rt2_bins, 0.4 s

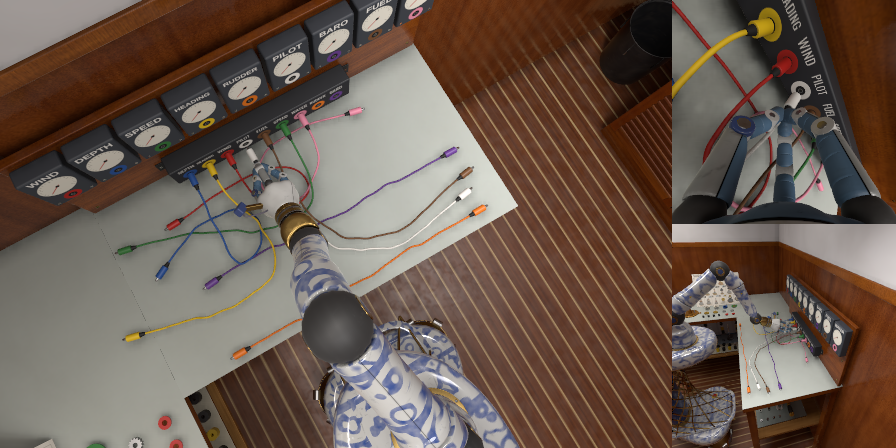R 708 42 915, 88 4 -47, 28 -85 45, 0, tips 0 -7 148, 4 3 147, -7 5 149. Base. Camera 342 50 2018, 16 -9 -98, -50 -87 0

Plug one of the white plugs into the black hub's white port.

0 132 127 128 127 125 128 251 128 130 127 126 126 126 130 126 126 128 128 128
